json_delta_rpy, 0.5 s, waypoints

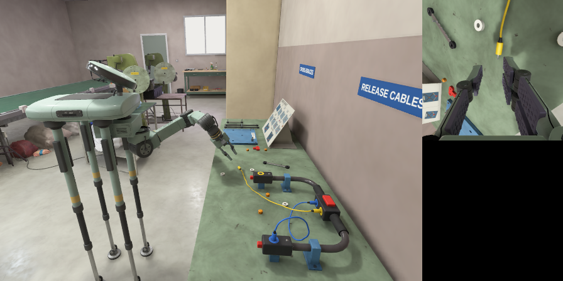R 746 -87 96, 55 16 -82, -79 -24 -57, 30. Base. Camera 605 -1258 633, 2 93 -36, 100 -3 -2

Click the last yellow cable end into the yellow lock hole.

{"arm": {"position": {"x": 41.5, "y": -13.8, "z": -42.5}, "rotation": {"roll": -9.1, "pitch": 30.3, "yaw": -8.6}}, "base": {"forward": -0.1, "left": 0.0, "turn_left": 0.0}}
